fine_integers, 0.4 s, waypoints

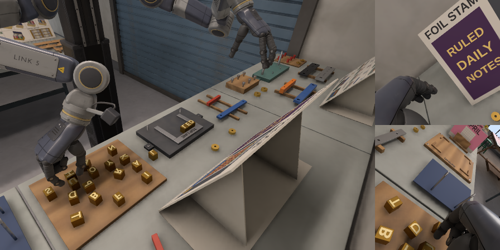R 416 -351 902, 0 1 -100, -1 -100 -1, 15, tips 15 26 124, 15 68 126, 6 43 74, -10 40 66, -22 39 59. L 543 187 1089, 0 0 -100, -100 0 0, 96, tips 15 12 123, 21 -106 124, 4 -106 125, -13 -107 122, -28 -104 102. Base. Camera 826 -433 1305, -51 63 -59, 75 66 5
41551,-35122,90171,-31365,92,-44,1477,1485,2583,12421,1479,6776,12575,615,4344,7413,-1015,4004,6572,-2165,3875,5944,54294,18738,108871,22204,-22192,-31,9600,1506,1199,12309,2109,-10566,12423,400,-10620,12530,-1253,-10690,12154,-2813,-10437,10222,0,0,0

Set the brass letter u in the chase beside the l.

41531,-35170,88568,-31370,66,-45,1348,1468,2720,12419,1544,6710,12518,627,4263,7313,-1018,4005,6573,-2142,3876,5957,54301,18777,108866,22209,-22199,-15,9600,1507,1199,12309,2109,-10566,12423,400,-10620,12530,-1253,-10690,12154,-2813,-10437,10222,-8,9,1
